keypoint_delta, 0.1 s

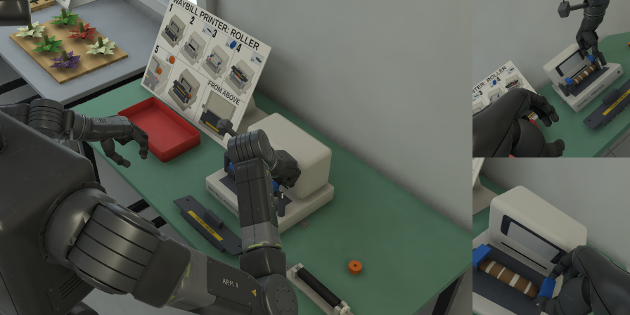R 75 938 961, -9 99 10, 77 1 64, 14, tips 15 28 124, 15 68 125, 7 45 63, -10 42 56, -22 42 51. L -241 900 1016, 35 94 6, -84 34 -42, 27, tips 15 -26 124, 24 -67 125, 7 -68 126, -10 -40 66, -21 -39 59. Base. Camera 1052, 0 66 75, 100 1 0

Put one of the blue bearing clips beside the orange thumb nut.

R501479499510500509490500492t503532487i506468487m500500500r500500500l500500500 L500500500504499502496502498t500500500i500501500m500500500r500500500l500500500
